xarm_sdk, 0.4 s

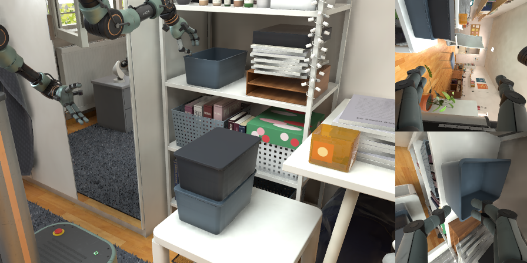R 706 -212 1004, 60 -18 -78, 80 5 60, 37, tips 0 -27 145, 12 27 147, -12 26 147. L 271 10 836, -15 -99 -6, -4 -6 100, 126, tips 0 75 145, 12 -74 147, -12 -74 147. Camera -585 -1107 1282, 76 51 -39, 56 -83 -1
right.set_servo_cartesian([705.9, -211.7, 1003.8, 142.2, 9.7, 86.0])
right.set_gripper_position(247)
right.move_thumb(0.0, -27.4, 145.2)
right.move_index(11.5, 26.5, 146.6)
right.move_middle(-11.5, 26.4, 146.9)
left.set_servo_cartesian([270.6, 9.7, 835.6, 93.4, -1.6, -8.5])
left.set_gripper_position(850)
left.move_thumb(0.0, 75.1, 145.5)
left.move_index(11.5, -73.6, 146.6)
left.move_middle(-11.5, -74.2, 146.6)

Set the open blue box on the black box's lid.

right.set_servo_cartesian([739.4, -214.5, 995.0, 142.8, 10.1, 86.9])
right.set_gripper_position(246)
right.move_index(11.5, 25.8, 146.5)
right.move_middle(-11.5, 26.1, 146.8)
left.set_servo_cartesian([270.5, 9.4, 835.6, 93.5, -1.6, -8.6])
left.move_index(11.5, -73.1, 146.9)
left.move_middle(-11.5, -74.6, 146.5)
